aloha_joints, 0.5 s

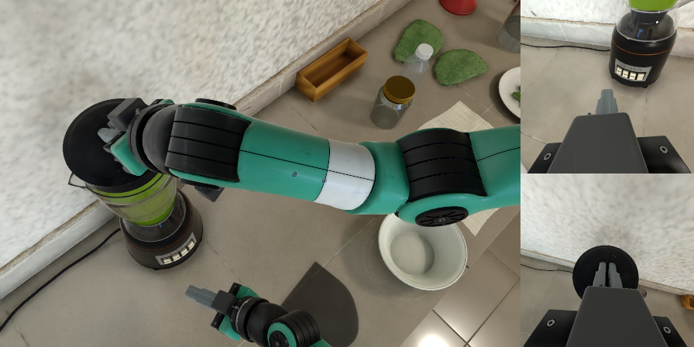R joints -50 61 56 150 78 -144, 502 221 447, 73 13 -67, 17 -99 0, 6. L joints -3 -16 91 -38 -31 49, 343 258 105, 74 28 -62, 35 -94 0, 0. Torso joints 564. Camera 169 285 919, 31 -32 -90, -67 -74 4
[-0.053, -0.286, 1.588, -0.666, -0.536, 0.857, 0.00, -0.877, 1.069, 0.969, 2.626, 1.364, -2.510, 0.07, 0.564]

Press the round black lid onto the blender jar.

[-0.053, -0.286, 1.588, -0.666, -0.536, 0.857, 0.00, -0.876, 1.032, 0.935, 2.618, 1.300, -2.475, 0.00, 0.564]
